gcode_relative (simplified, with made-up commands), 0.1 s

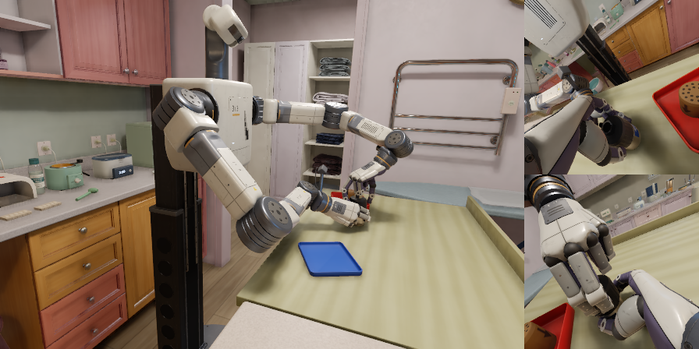R 491 176 914, 30 81 -50, 94 -34 0, 48, tips 16 15 124, 24 78 125, 7 78 125, -10 42 56, -22 42 51. L 493 181 967, 0 0 -100, 94 35 0, 58, tips 15 -10 124, 25 -83 126, 7 -84 126, -10 -43 56, -22 -42 51. Base. Camera 526 -860 1281, -34 91 -23, 93 35 3

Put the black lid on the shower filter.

T1 G91 G1 X0.0 Y0.0 Z0.0 A0.0 B0.0 C0.0 S33.6
T2 G91 G1 X0.1 Y-0.2 Z0.3 A0.0 B0.0 C10.3 S71.8
T2 M100 (thumb) -0.1 -2.4 0.5
T2 M100 (index) -0.2 2.2 0.5
T2 M100 (middle) -0.5 1.9 0.4
T2 M100 (little) 0.0 0.6 1.6
